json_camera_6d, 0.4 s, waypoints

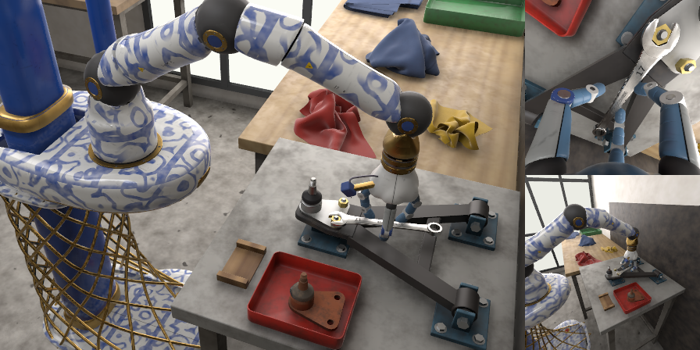R 232 98 1045, -1 78 63, 23 -61 76, 52, tips 0 -21 145, 28 29 147, -27 32 147. Base. Camera 801, 0 -78 -62
{"arm": {"position": [0.232, 0.098, 1.045], "rotation": [-0.974, -0.151, 0.170, 0.227, -0.610, 0.759], "gripper": 0.052, "thumb": [0.000, -0.021, 0.145], "index": [0.028, 0.029, 0.147], "middle": [-0.027, 0.032, 0.147]}, "base": [0.000, 0.000, 0.000]}

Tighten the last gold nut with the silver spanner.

{"arm": {"position": [0.228, 0.107, 1.034], "rotation": [-0.970, -0.158, 0.183, 0.242, -0.596, 0.766], "gripper": 0.037, "thumb": [0.000, -0.021, 0.145], "index": [0.025, 0.014, 0.146], "middle": [-0.027, 0.014, 0.147]}, "base": [0.000, 0.000, 0.000]}
